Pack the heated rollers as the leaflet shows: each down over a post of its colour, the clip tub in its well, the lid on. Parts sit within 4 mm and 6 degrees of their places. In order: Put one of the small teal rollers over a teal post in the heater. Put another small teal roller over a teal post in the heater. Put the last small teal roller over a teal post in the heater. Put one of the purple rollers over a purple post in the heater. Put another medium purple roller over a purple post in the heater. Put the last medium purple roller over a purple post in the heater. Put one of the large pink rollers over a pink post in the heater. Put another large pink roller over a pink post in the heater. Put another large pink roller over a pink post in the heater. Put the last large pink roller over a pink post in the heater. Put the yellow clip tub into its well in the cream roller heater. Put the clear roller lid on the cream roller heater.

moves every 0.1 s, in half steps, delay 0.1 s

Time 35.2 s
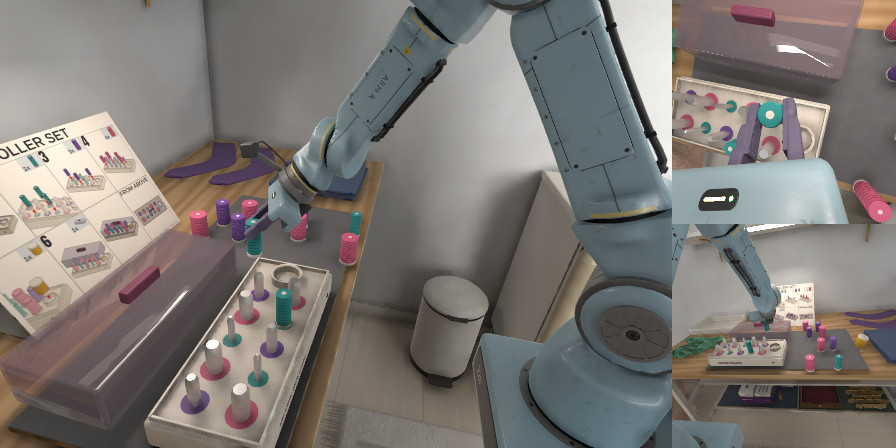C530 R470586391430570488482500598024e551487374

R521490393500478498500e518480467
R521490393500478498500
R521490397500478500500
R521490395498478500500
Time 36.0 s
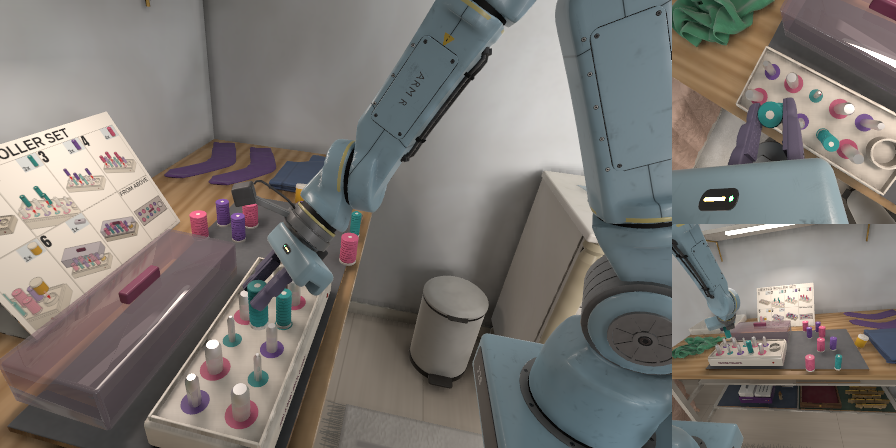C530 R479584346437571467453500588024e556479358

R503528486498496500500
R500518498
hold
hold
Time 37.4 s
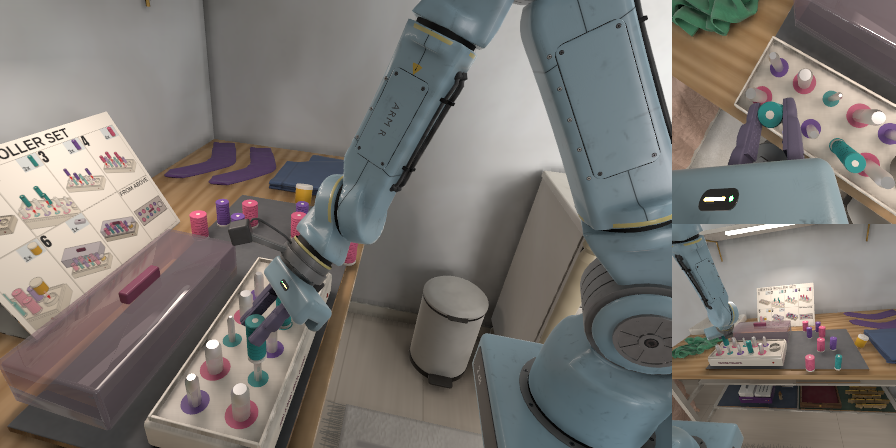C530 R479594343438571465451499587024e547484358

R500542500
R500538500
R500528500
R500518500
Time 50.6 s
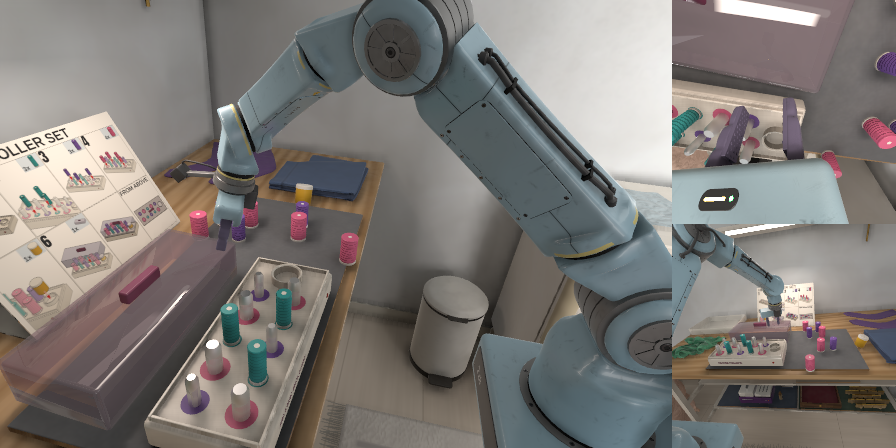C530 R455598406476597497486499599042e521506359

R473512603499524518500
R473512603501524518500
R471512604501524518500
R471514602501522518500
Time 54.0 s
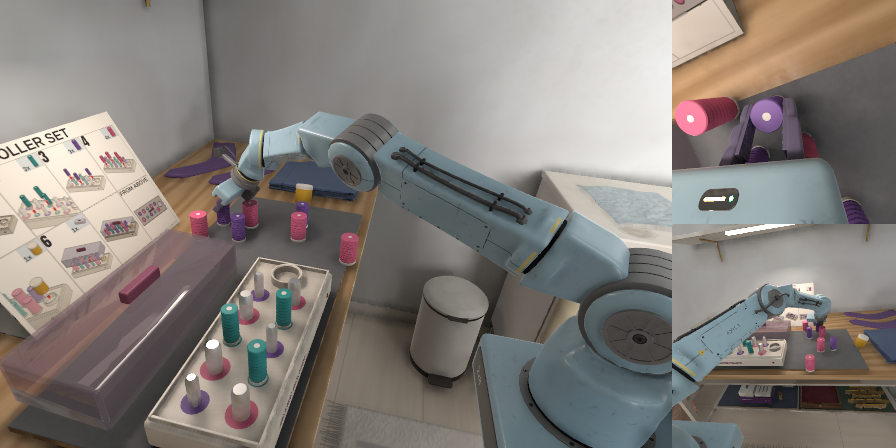C530 R439617469446582520535501594030e517551398

hold
R500474500
R500448500
R502428494500498500500
R505424484500496498500
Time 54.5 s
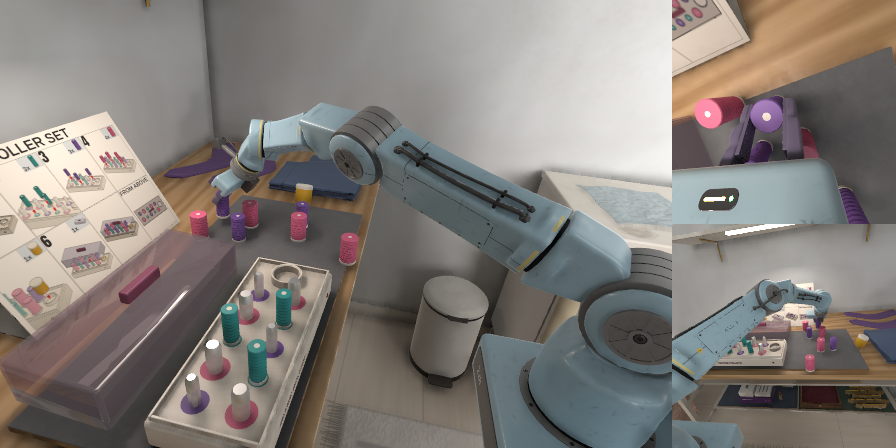C530 R439610468446582520535501594030e517548398

R516430461500488498500
R525444435500480500500
R532464416500474500500
R537480406500472498500e539404470
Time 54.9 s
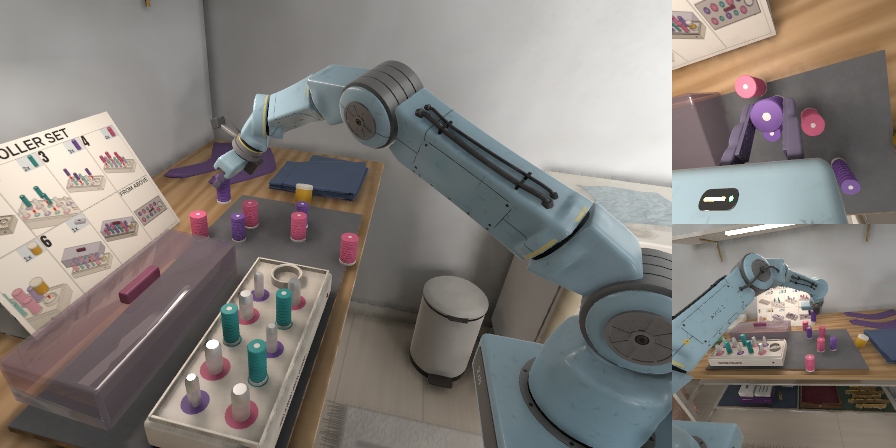C530 R442597461444582515527500596030e520531392

R537488404500470498500e543416476
R539488402500470500500
R537490402498470500500
R537490404498470498500
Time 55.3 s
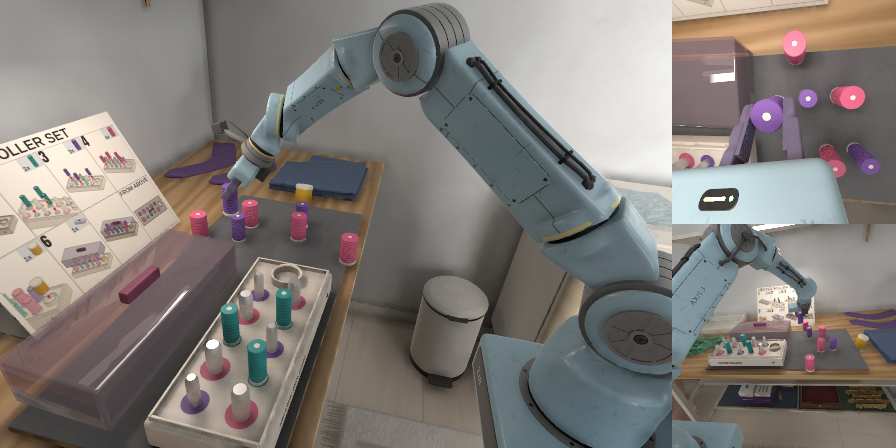C530 R450593440443582504505499600030e529511386

R539488404500470498500
R539488404500470500500
R539488406498470500500
R539490404498470498500
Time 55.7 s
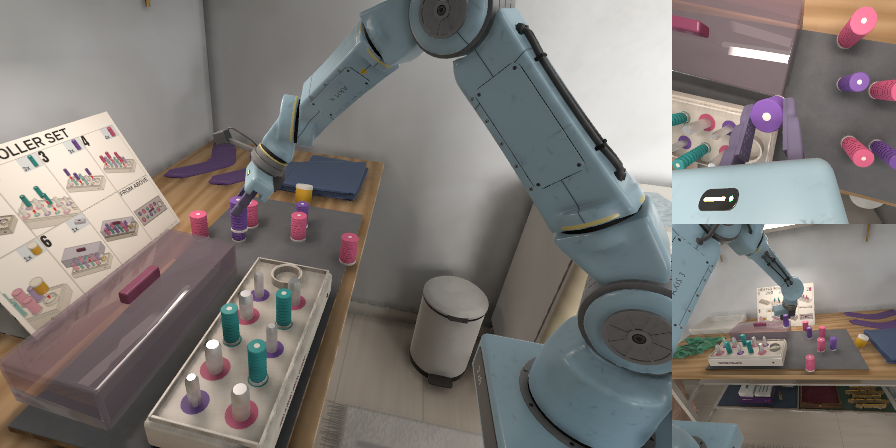C530 R458590419443582491483499599030e537499380

R541488402500470498500
R539488406500470500500
R536492414500472500500
R530500428500478498500
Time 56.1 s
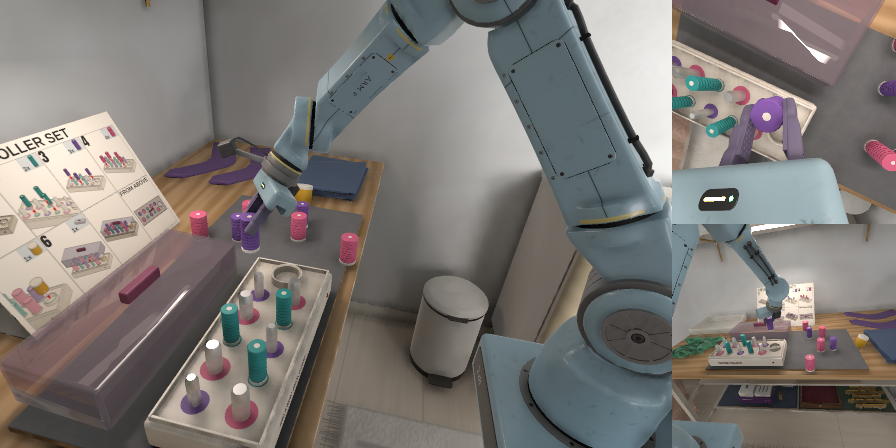C530 R468587396447582477459499591030e545491375

R520512453500486498500
R507520480498494500500
R502516496498498500500
hold
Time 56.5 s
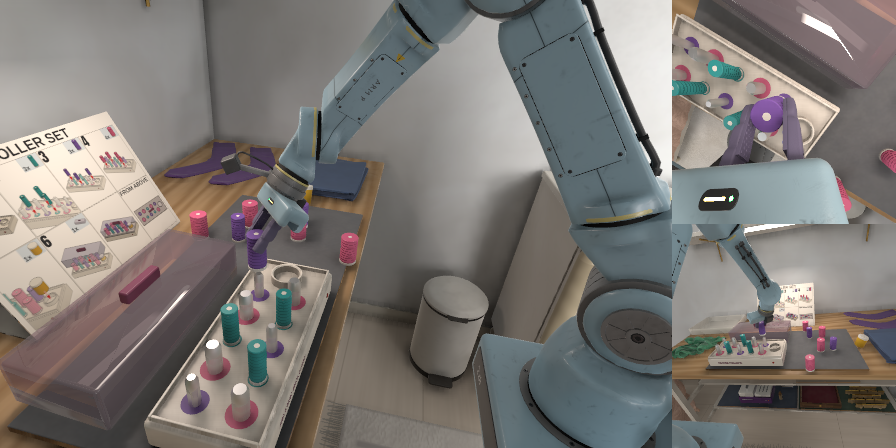C530 R471590387450582472451500587030e547489373

hold
hold
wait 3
R500508502502500500500
R502518502
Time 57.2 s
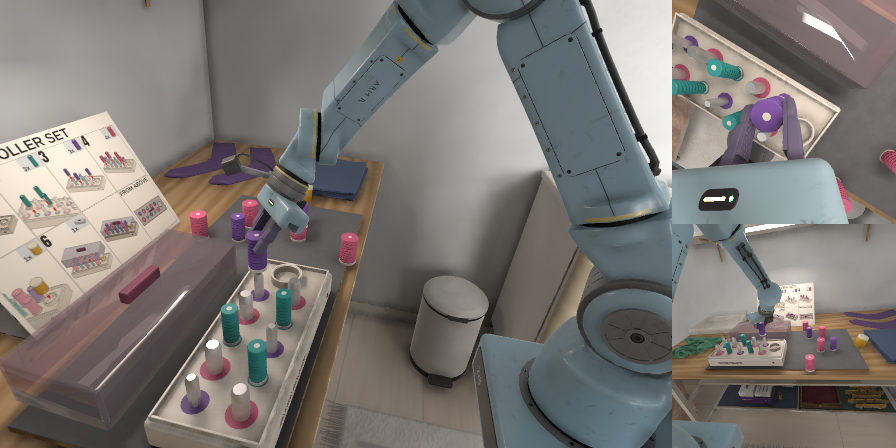C530 R471590387450582472451500587030e547489373

R502522502502500500500
R502524500
R500532500
R500540500
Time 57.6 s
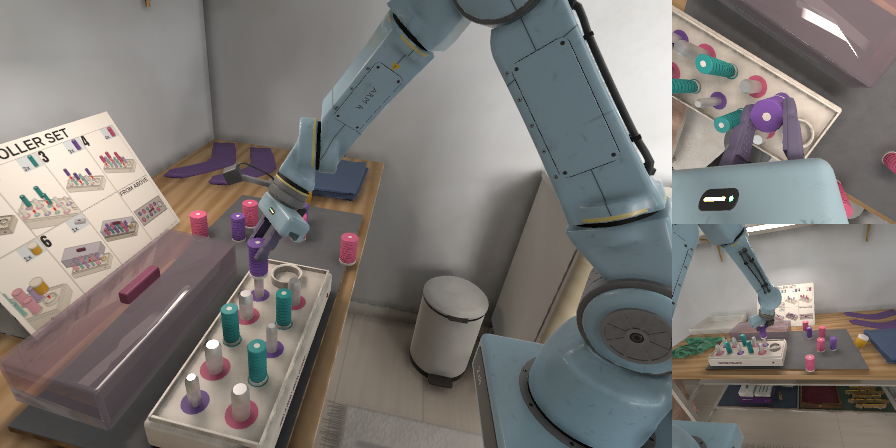C530 R472594388450583473451499587030e545491375

R500540500
R500536500
R500528500
R500520500
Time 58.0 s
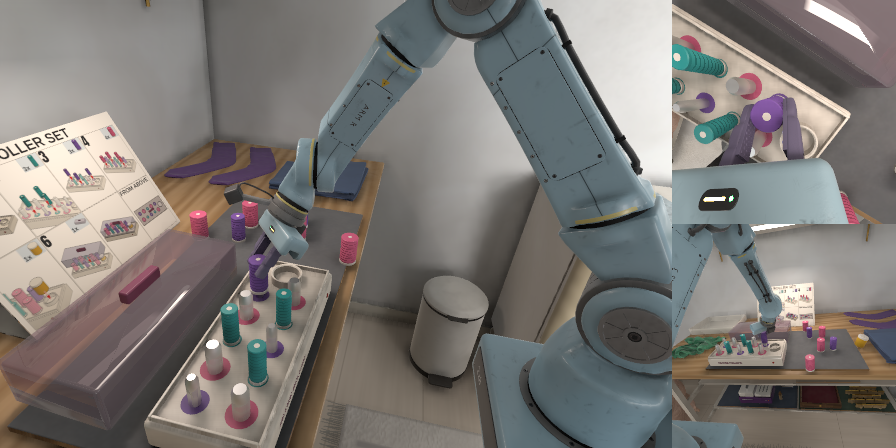C530 R472603388450583473451499587030e542495380

R500510500
hold
hold
R500502500500500500519
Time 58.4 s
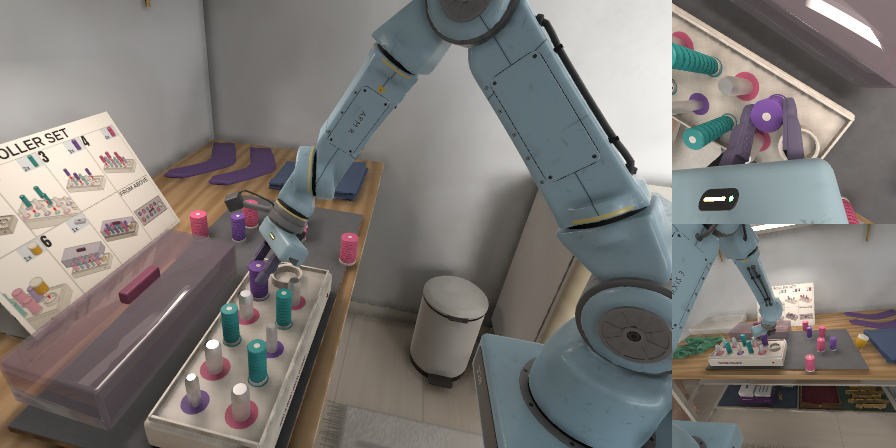C530 R472605388450583473451499587030e542497381

hold
hold
hold
hold
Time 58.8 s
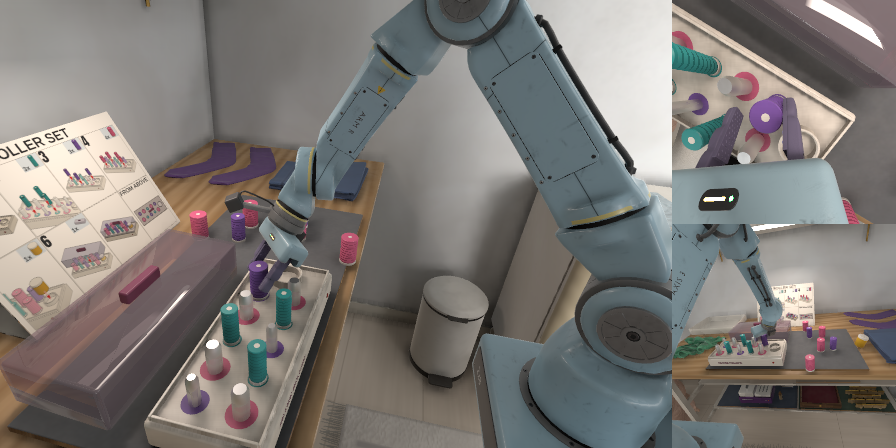C530 R472605388450582473451499587049e542497381

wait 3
R498476504
R495452510
R489442529502508496500
R485454551503516490500
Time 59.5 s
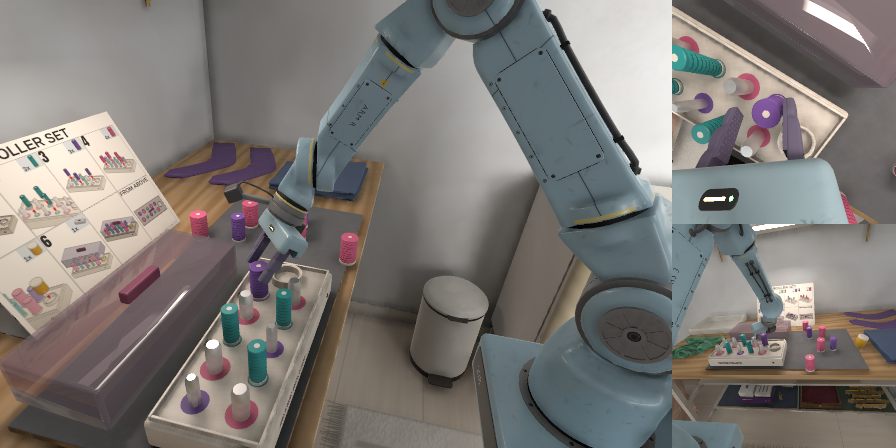C530 R471600389450582473451499587049e543494379

R476482575505524486500
R469510596507530484500
R467524604507532482500
R469524604505532482500
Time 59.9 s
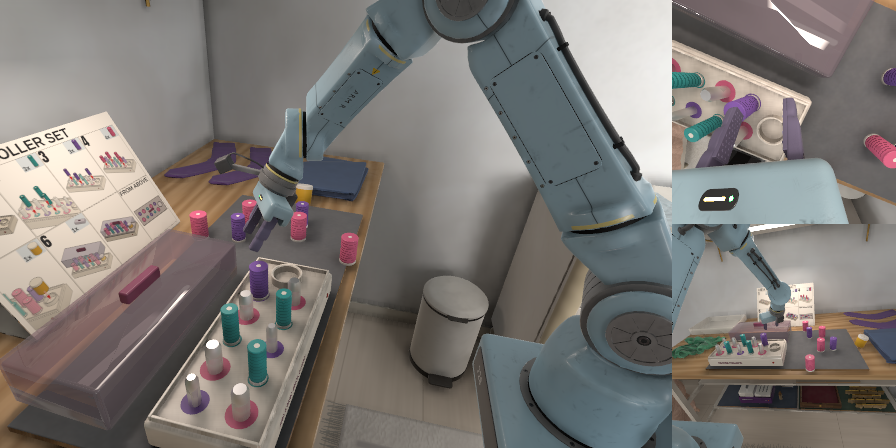C530 R466595404455588484467500594049e537496374

R469524604505532482500
R469524602503532482500
R469524602501532482500
R471524600501532482500
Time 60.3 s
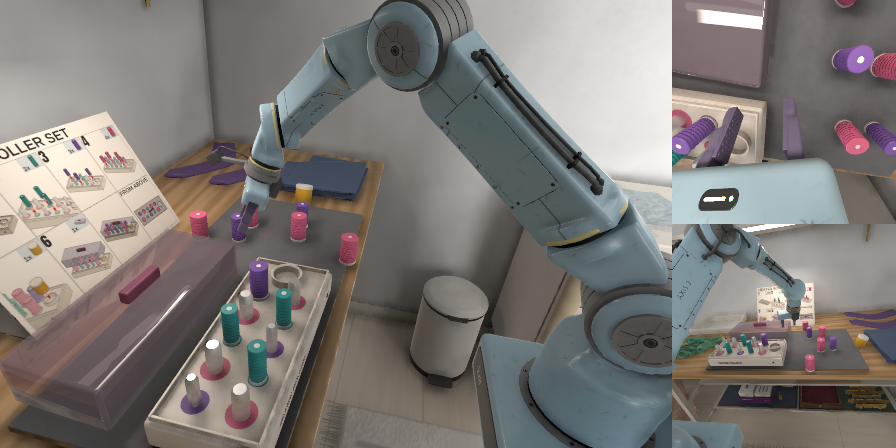C530 R461600424464593496487500599049e524510376

R472522589501528482500
R476518575499524486500
R483514561500520490500
R488512547500514492500
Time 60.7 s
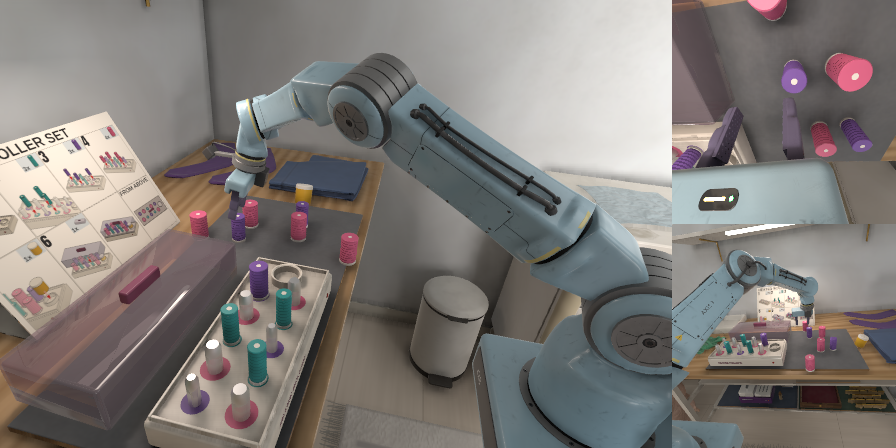C530 R454605446479598502511500599049e515531384

R491506526500508496500
R497502510
R500500502
R500500500500500500500
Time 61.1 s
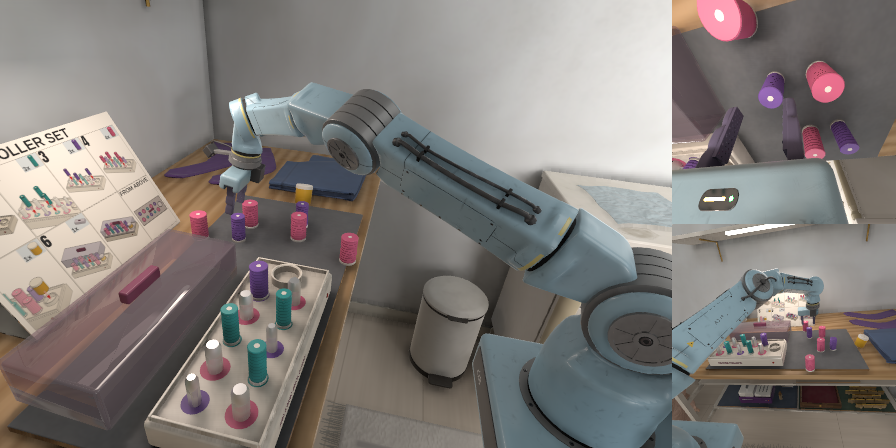C530 R452606452483598503518500598049e514541390

hold
hold
hold
R500518502
